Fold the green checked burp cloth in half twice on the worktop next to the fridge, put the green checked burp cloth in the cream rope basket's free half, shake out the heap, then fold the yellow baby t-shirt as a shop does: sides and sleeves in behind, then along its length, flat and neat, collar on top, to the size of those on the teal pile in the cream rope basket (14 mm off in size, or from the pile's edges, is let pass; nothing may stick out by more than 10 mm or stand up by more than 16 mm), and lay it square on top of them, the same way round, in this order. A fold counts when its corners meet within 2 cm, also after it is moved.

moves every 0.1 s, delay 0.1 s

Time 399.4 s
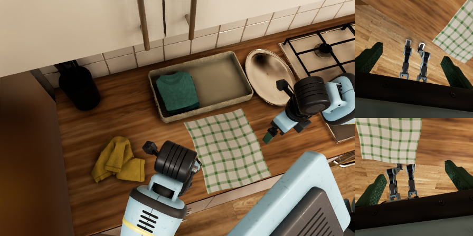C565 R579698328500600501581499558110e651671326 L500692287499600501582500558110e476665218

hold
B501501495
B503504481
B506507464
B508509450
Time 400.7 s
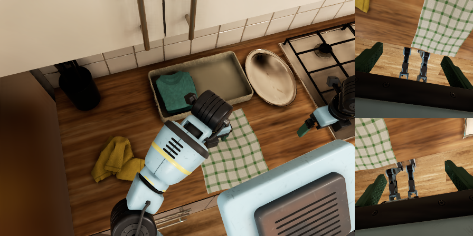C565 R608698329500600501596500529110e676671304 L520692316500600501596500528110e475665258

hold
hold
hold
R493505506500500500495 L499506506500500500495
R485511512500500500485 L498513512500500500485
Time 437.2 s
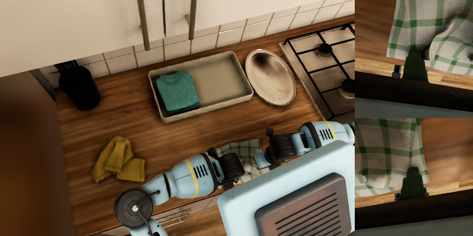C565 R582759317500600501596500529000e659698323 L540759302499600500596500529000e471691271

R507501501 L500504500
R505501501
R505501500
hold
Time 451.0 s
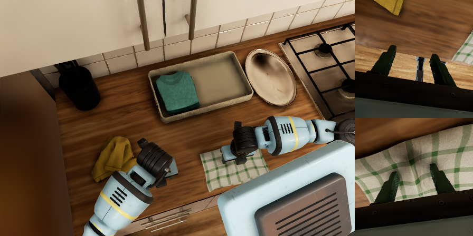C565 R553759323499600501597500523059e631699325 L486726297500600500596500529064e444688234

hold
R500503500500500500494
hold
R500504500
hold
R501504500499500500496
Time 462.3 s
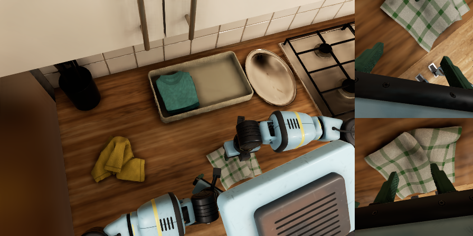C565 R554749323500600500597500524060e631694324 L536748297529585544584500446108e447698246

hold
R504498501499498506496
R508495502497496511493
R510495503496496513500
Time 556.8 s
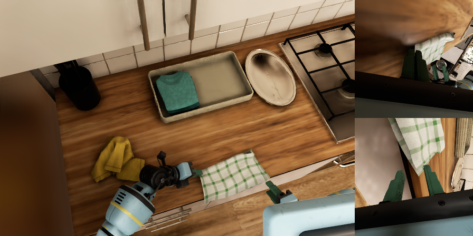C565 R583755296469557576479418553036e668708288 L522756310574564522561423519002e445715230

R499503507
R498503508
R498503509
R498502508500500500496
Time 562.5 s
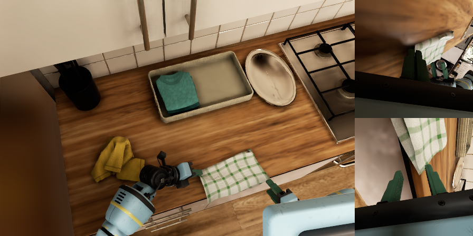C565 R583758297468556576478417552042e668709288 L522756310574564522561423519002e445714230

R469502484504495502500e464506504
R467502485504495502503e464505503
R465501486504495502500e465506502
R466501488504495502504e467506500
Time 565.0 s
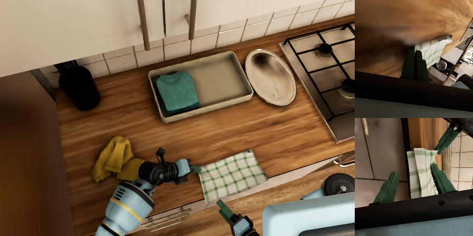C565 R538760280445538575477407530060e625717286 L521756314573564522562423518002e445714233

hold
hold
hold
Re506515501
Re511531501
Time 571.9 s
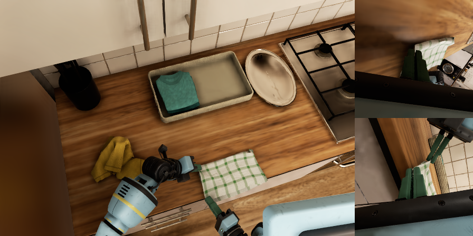C565 R527756287448521583505404528002e626765268 L522753314566572520569431520002e447712235

R503494501495505516500 L503494501497500508500
R504494501496505515500 L503494501498500508500
R504494501496505515500 L503494501498500509500
R503493501495505515500 L504493501498500509500
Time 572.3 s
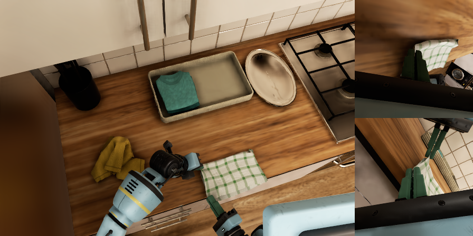C565 R529753288450515585530411534002e626770265 L523751315556581518577441523002e449709240

R504494501495505515500 L504494501498499508500
R504494501495505515500 L504494501498499508500
R504494501495505515500e498507492 L504494501498500509500
R505494501494505516500e498506492 L504494502498500509500
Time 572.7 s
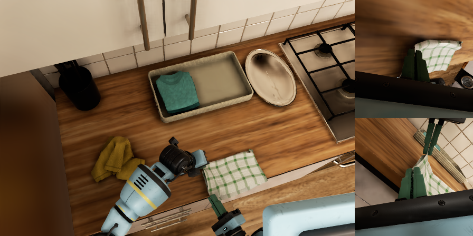C565 R531751288453511588552423537002e625774260 L525748315545588515584452525002e452705245

R506494502494505515500 L505494502498500508500
R506494502495505515500 L505494502499500508500
R506494501495505515500 L505494502499500509500
R506494501494505515500 L505494502499499509500
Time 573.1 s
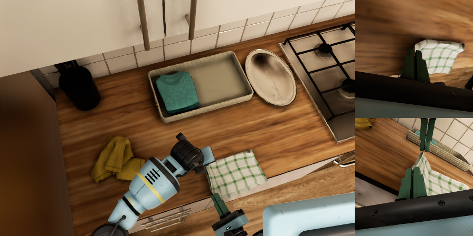C565 R533748289458508590571441538002e624777256 L527745316534593513590464526002e456701250

R507495502494505515500 L506494502498499508500
R507495502495505515500 L506495502498500508500
R507495502495505515500e498505492 L507495502499500509500
R507495501494505515500e497504493 L507495502499500509500
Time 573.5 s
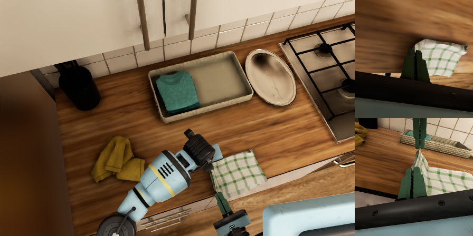C565 R536745290463507593585462537002e623780251 L529743317521597511593476527002e461696256

R508496502494505515500 L507496502498500508500
R509496502494505515500 L507497503498500508500
R509496502494505515500 L508497503499499509500
R510496502495505515500 L509497503500499509500
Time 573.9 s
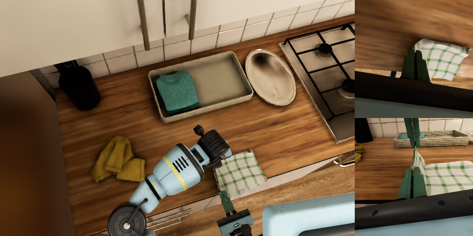C565 R540744291468507594594486533002e622782247 L533741318509599509595489528002e468692262

R510496502495504515500e499504493 L510497504499499508500
R511496503494504515500e501500501 L510497504499499508500
R513497504493505515500e502498505 L511497504499500509500
R513497504494505514500e501500501 L511497503499500509500
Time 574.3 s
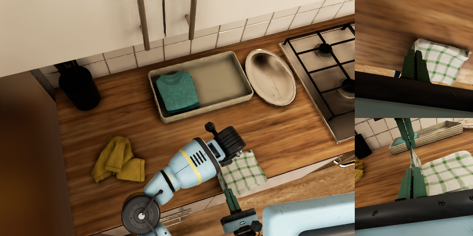C565 R545742293473508596596511526002e622783244 L537740319496600507595502530002e476688268

R513497503494505514500e500503494 L511498503500499509500
R513497503494505515500 L512498504500499509500
R513498504494505515500 L512498504499499508500
R514499504494504515500e503502499 L512499504499500508500
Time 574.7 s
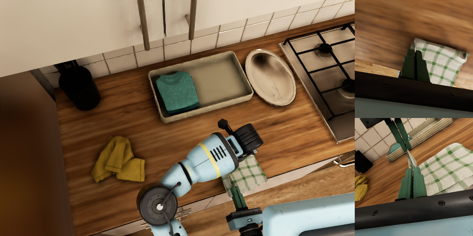C565 R550741294478512597592534517002e622784243 L542739320483598506594515531002e487684273

R514500504494504515500e507500506 L512500504500500509500
R514501504495505514500e506501502 L513500505500499509500
R514503504494505514500e504504494 L513501505500498508500
R515504504494504514500e503506490 L513504504500499508500
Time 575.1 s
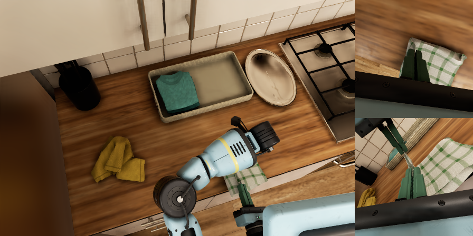C565 R557741296481515597583555508002e624785243 L548739322470595505591527532002e498682277

R515505504495504514500e504507489 L513506504500499508500
R515506504495504513500e504507489 L514506504500499508500
R515505504494504514500e503506489 L513506504500499508500
R515506504494505514500e503505489 L513507504500499508500
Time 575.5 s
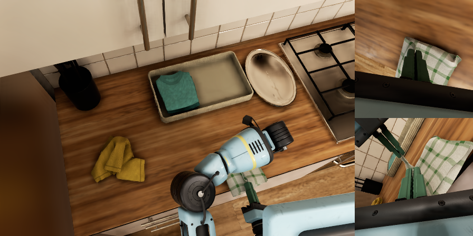C565 R562743298483519597572570499002e626788238 L553741324460592504587536533002e510683280

R515506504495505513500 L513507504500499508500e532499503
R514507504495504513500 L513507504500499508500e532496500
R514507504495504513500 L513506504500499506500e528500500
R514507504495504512500 L512507504501499504500e522504501
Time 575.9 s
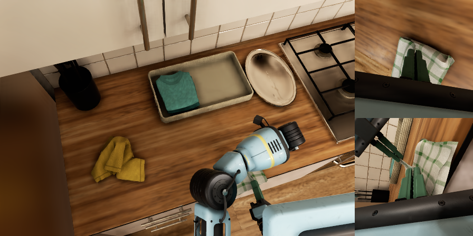C565 R569746300485524596555583488002e627790234 L559744325449586503581547535002e523683282

R513509504495504511500 L511509504501500504500
R513509504496504511500 L512509504501500504500
R513511503496504511500 L512510503501499503500
R513510503496503511500 L511510503501499503500
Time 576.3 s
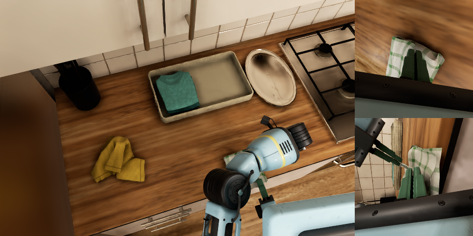C565 R575749302486528595539590479002e629792229 L564748327444583503578551536002e533686282

R511509504496503511500 L510509503501500504500
R510509503496503509500 L509508503501500503500
R508508502497502506500 L506506502500500502500
R505505501498502504500 L504504501500499502500
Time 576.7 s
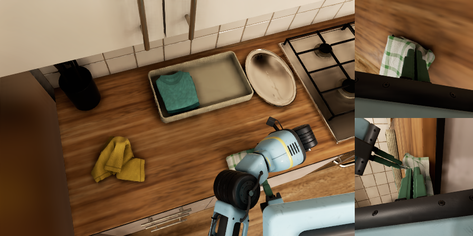C565 R580754303486532594522593472002e631794224 L569752329440580504575555537002e540691283

R502502501499501503500
hold
hold
L501500501
R500500501 L502501501
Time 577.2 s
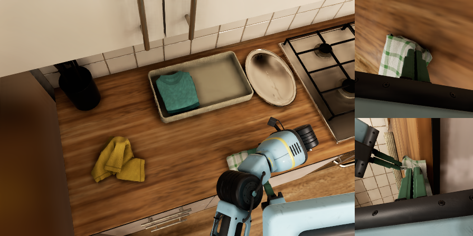C565 R581755304485532593518594470002e632794222 L570753329439579503574556538002e542692283

R500501502e503500504 L503501501
R500501502 L503501501
R500501502 L503500501
R500500502 L503500501
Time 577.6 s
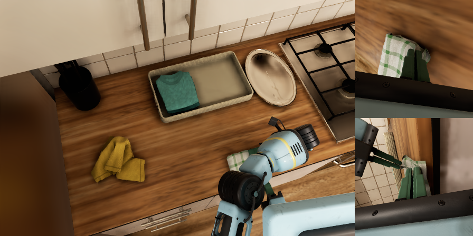C565 R581755304485533593518594470002e633794223 L571753329439579503574556538002e544693283

R500500502
R499499502500500500510 L501500500500500500511
R499497502 L497499498
R499494502500500500518 L495497497500500500521
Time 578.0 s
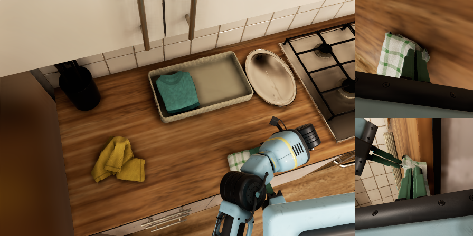C565 R581755305485533593518594470004e632794224 L572753329439579503574556538002e545693282

R499494501 L495496498500501499500
R499496500500500500504 L498496499501501498504
R500497497 L502496500503501497500
R501498493500500500503 L505496500504501496503
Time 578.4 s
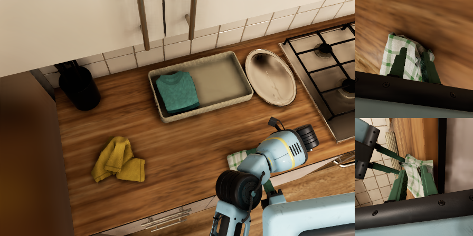C565 R581753306485533593519594470026e631794225 L570752329440580504575554538027e541691283

R502499492 L504496500503501496500
R502499492 L503496501503502496500
R501499493 L502496501502502496500
R501499494500500500504 L501495500502501497503
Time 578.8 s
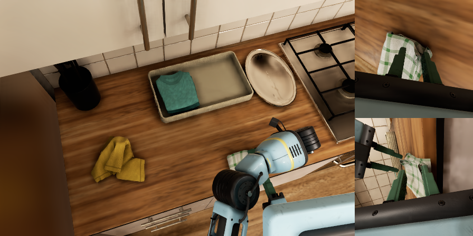C565 R581752303485533593518594470029e630794223 L572750329445583510579548539030e539688282

R501499494 L500494500502501497500
R501499494 L501493500501501497500
R501500494e503501499 L501493501501501497500
R500500494500500500503 L500493501501501497503
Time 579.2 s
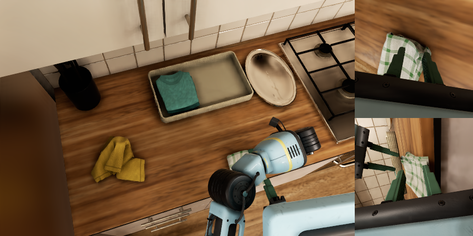C565 R582752300485533593518594470033e630794221 L572747329449585513582543538033e535685282

R500500494 L500492500501500497500
R501500494500500500503 L500490500501501497500
R500500495 L498488499501501496500
R499501495500500500504 L494486497500502493507
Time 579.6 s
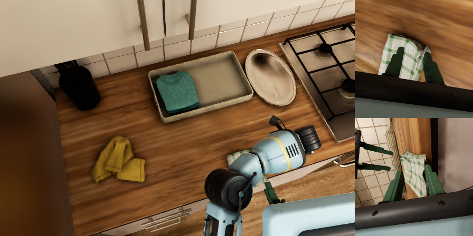C565 R582752297485533593518594470039e631795220 L572744329453587515584539538036e533683281

R498503494 L490482494500503489500
R498504493500500500505 L487477492500503487504
R498503493 L485477491500503486500
R498502493500500500503 L484478491499503486504
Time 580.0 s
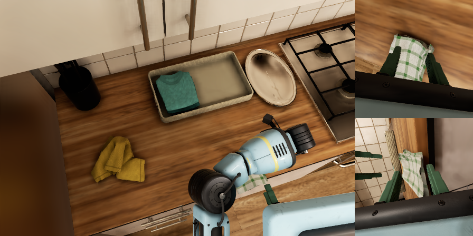C565 R581753295485533593518594470048e632795218 L568736327467593517590525535047e519678279

R497502495 L482480491499503488500e460491487
R497502497 L480482490499503490500
R497502497500500501500 L478484489499502492500
R497502497 L476485489499501495503
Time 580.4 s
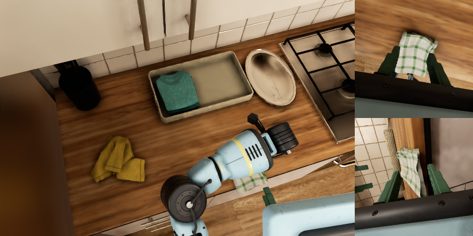C565 R580754292485532593518594470051e632795216 L561727322486597517595508530051e501674274

R497502498499499501500 L474485489500500496500
R497502498499499502503 L473485488500500496500
R497501498 L471487487499501496500
R497501499500500501500 L469488487499501496504
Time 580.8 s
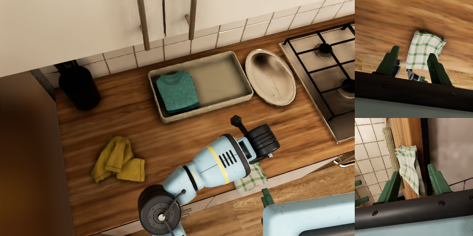C565 R579755291484533593516594470054e632795215 L549720317494598517596501529054e487674267

R497501499499499501500 L468489486499500496500
R498501499499499501500e501500502 L468490486499500496500e469512482
R498500499 L469492487499501496500e471515483
R498500499500500501503 L472494489499501497500e476511483
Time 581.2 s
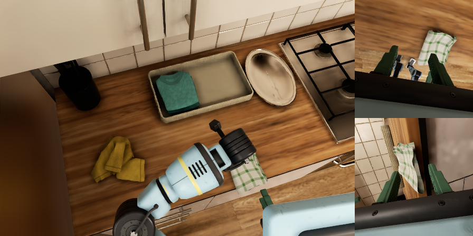C565 R578755291482534593515594469054e632795214 L535715311500599516596495528058e473677259

L478496491500500498500
R500500500500500501500 L486497494500500498503
R500500500 L493499497
hold
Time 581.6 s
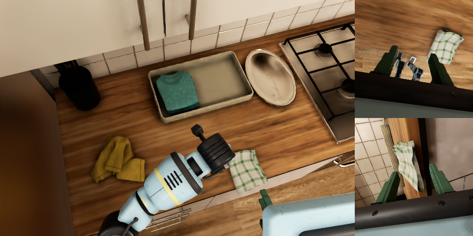C565 R577755290482533593514594469057e632795214 L526713307505599516596491527061e465681253

hold
hold
hold
hold
R499502503500499501500
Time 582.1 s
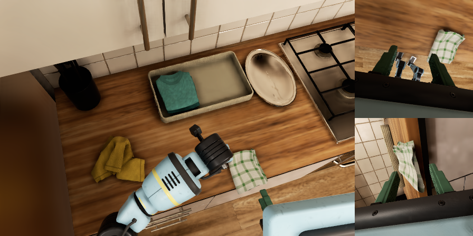C565 R577755290482533593514594469057e632795214 L525713307505599516596491527061e464681252

R498503506501497503497
R498504509502497504500
R497504510503496504500
R497503511503496504500
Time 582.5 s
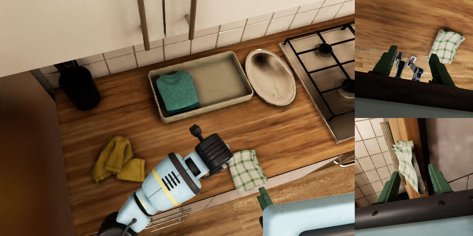C565 R576756293477530592511595471054e634796215 L525713307505599516596491527061e464681252

R497502512503497504500
R496501512502498503500e505500510
R496500511e500499511
R496500510e497498509
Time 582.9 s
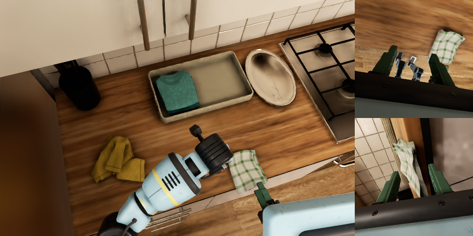C565 R575757298472526592507597475054e638796217 L525713307505599516596491527061e464682252

R497500509
R498500507
R499500505500500500496
R499499502
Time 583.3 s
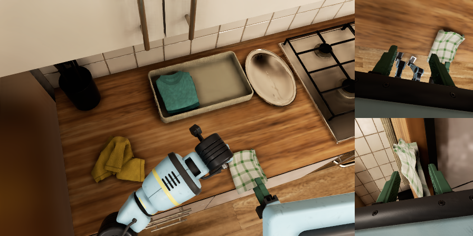C565 R574757302472526592507597475054e637796221 L525713307505599516596491527061e464681252

R500497500500500500492
R500496499
R501495499500500500493
R500494499
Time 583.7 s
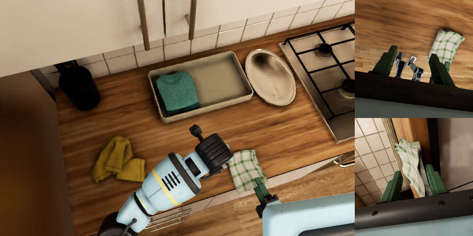C565 R574756302472526592507597475039e636795221 L525713307505599516596491527061e464682252

R500494500500500500494
R500495500
R500496501
R500498502
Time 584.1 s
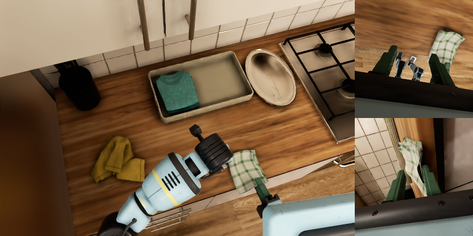C565 R574753302472526592507597475032e635795222 L525713307505599516596491527061e464682252

R499499503
R499500504
R499500503
hold
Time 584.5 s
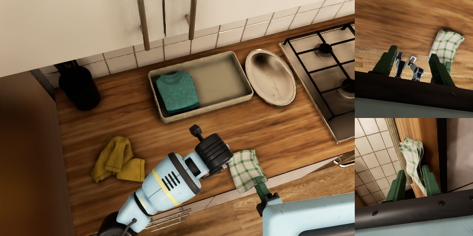C565 R573753303472526592507597475032e634795223 L525713307505599516596491527061e464682252

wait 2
R499501503500500500496
R499502504500501500492
R500502502
R500503500500500500492e504500502
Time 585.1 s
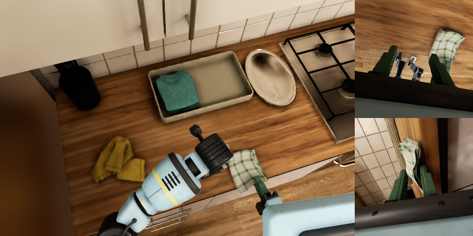C565 R573753305472526593507597475024e633794223 L525713307505599516596491527061e464682252

R500504499
R500504499500500500493
R500504499
R500503499
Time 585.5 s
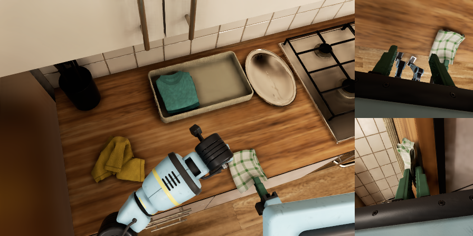C565 R573755304472526593507597475008e635795223 L525713307505599516596491527061e464681252

R501502500
hold
hold
R500501500500500499497
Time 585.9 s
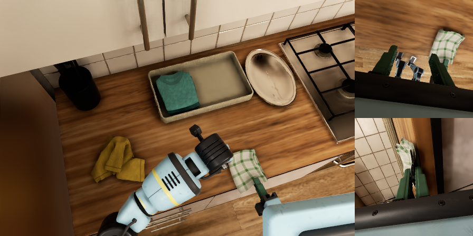C565 R573756304472526593507597475008e635795223 L525713307505599516596491527061e464681252

L500500500
R500501500
R500500500500500500497
hold
